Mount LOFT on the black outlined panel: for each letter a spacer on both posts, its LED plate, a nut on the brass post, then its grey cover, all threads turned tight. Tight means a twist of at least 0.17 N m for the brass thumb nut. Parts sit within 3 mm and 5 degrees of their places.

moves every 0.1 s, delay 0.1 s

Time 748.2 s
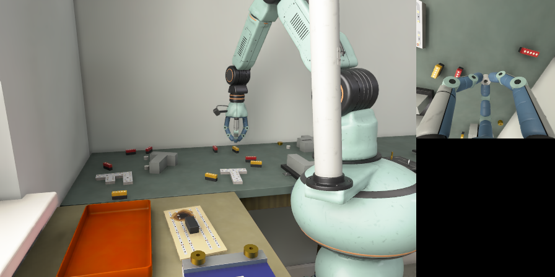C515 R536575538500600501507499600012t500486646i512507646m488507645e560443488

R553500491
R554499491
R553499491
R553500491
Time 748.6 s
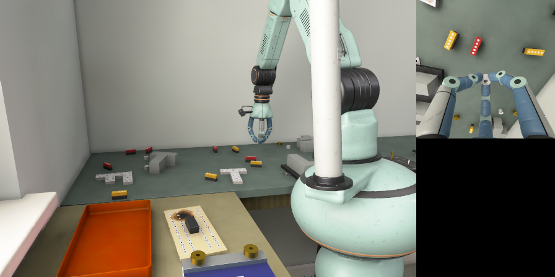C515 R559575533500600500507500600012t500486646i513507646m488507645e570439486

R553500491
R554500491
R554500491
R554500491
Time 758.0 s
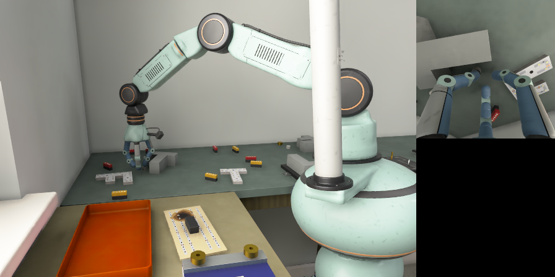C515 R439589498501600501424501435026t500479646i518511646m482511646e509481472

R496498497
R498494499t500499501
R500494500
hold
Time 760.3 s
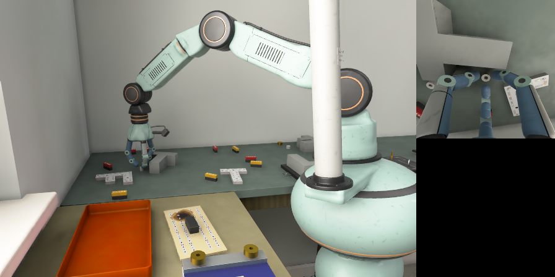C515 R442590501500600501444501417026t500479646i518511646m482511646e510480474

R500505500
hold
hold
Rt500504500i496498500m503498500
hold
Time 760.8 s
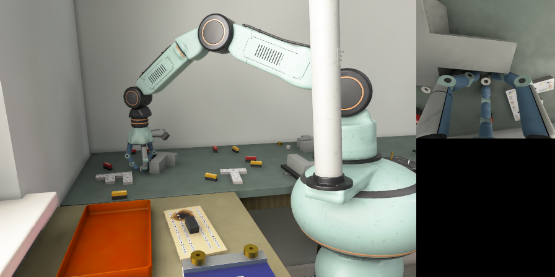C515 R442592501500600501444501417025t500480646i518510646m483510646e510481474

Rt500504500m503498500
Rt500504500i496498500m503498500
Rt500503499i496498498m504497498
Rt500507497i491495496m509494496
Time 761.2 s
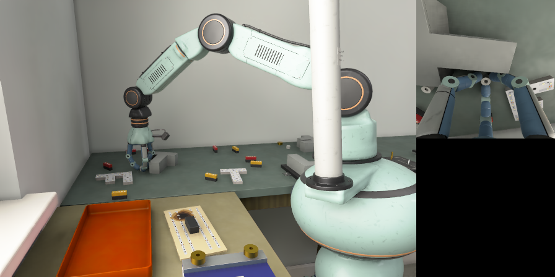C515 R442592501500600501444501417015t500485646i514508646m486508646e510481474

Rt500510495i487492493m513492493
Ri489493494m512493494
R500499500
R500498500m511494494
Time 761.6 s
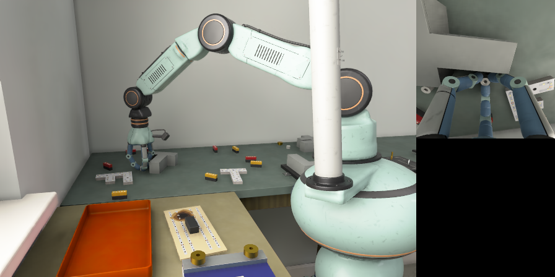C515 R442592501500600501444501417012t500486646i512507645m487507645e510481474

R500492501
R501483502
R506474507500501500500
R513468515500503500500
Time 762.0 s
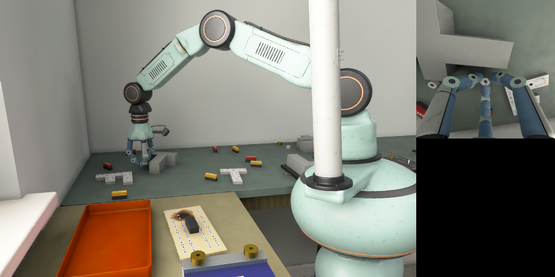C515 R443585503500600501443501418012t500486645i512507645m487507645e512476474

R521470525500505500500
R529478535500506500500
R536486539500506499500
R538493539500507499500
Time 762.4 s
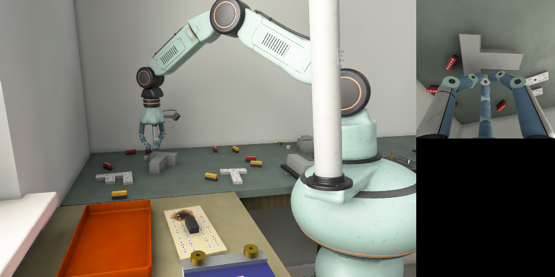C515 R455575516500600501437501423012t500486645i512507645m487507645e521467480

R540497538500507500500
R543499538500507500500
R544500535500507500500
R546500533500508499500
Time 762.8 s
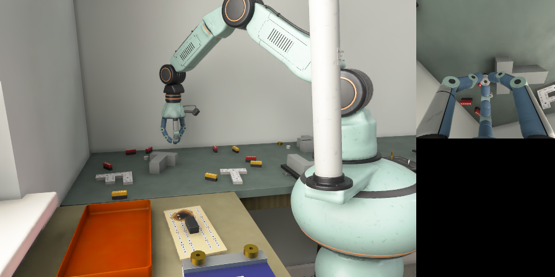C515 R474574532500600500429500430012t500486645i512507645m487507645e530462487

R548500530500507499500
R549500527500507500500
R549500524501507500500
R552500522501507499500
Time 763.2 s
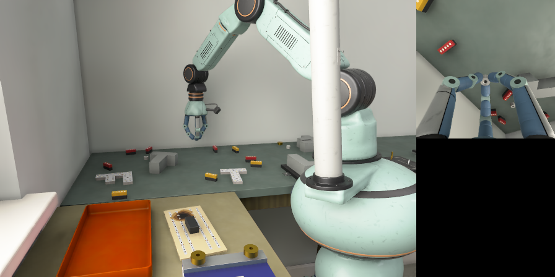C515 R498574545500600501421500439012t500486645i512507645m487507645e540457492

R554500518500507499500
R554500514500507499500
R555500512500508499500
R555500508500508500500
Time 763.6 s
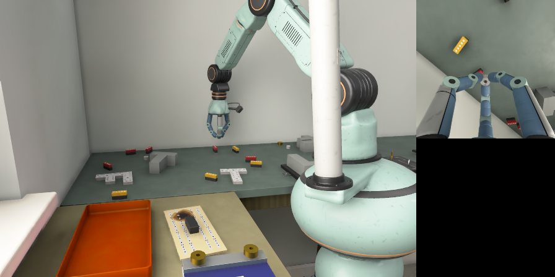C515 R519574550500600500415500447012t500486645i512507645m487507645e551452495

R556499504500507500500
R557500500500507499500
R555500497500507499500
R556500494500507499500
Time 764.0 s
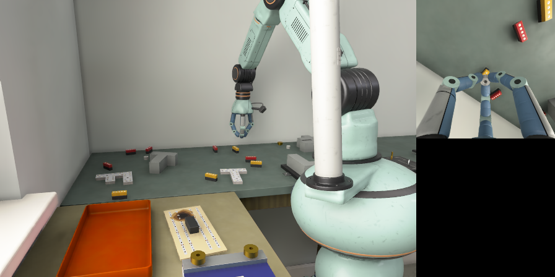C515 R543574551500600500410500457012t500486645i512507645m487507645e562447494

R556500491500507499500
R554500489500508499500
R553500486500508499500
R552500483500507500500
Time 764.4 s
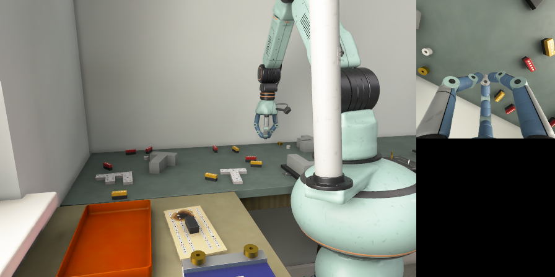C515 R567574546500600501406500467012t500486645i512507645m487507645e572442492

R553500480500507500500
R553499479500507499500
R551500478499507499500
R550500476499507499500
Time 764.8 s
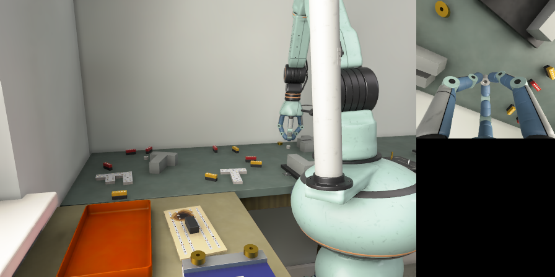C515 R590574536500600500403500477012t500486645i512507645m487507645e582438488

R550500474500507499500
R549500472500507499500
R548500471500507499500
R547500470499507499500
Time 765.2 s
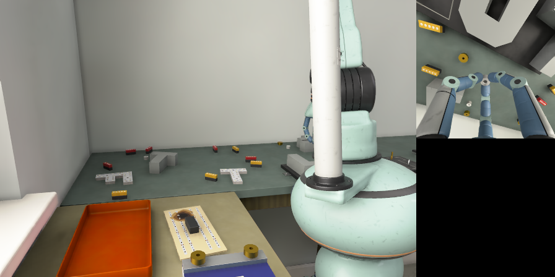C515 R611574524500600501401500488012t500486645i512507645m487507645e591436484

R547500469499508499500
R546501469500508499500
R546501467500507499500i490495495m511493493
R546501466499507499500
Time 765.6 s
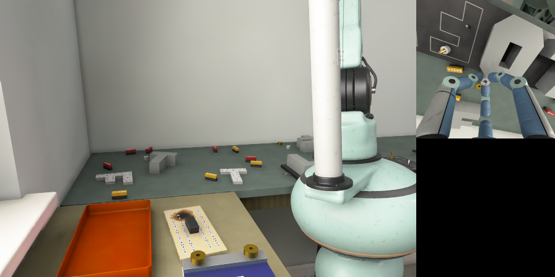C515 R631574510500600501400500499012t500486645i512507645m488507645e601435480

R540505469499506499500
R530512476499505499500
R520516485
R510515493
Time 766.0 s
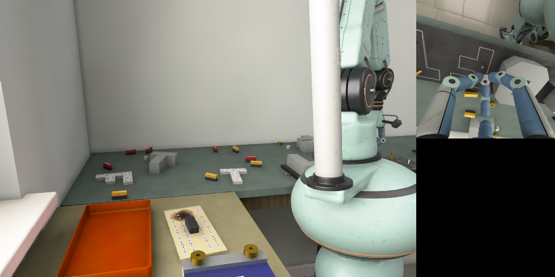C515 R644578499500600500400500506012t500486645i512507645m488507645e611437479

R503510498500501499500
R501504499
R500501500500500500500
hold
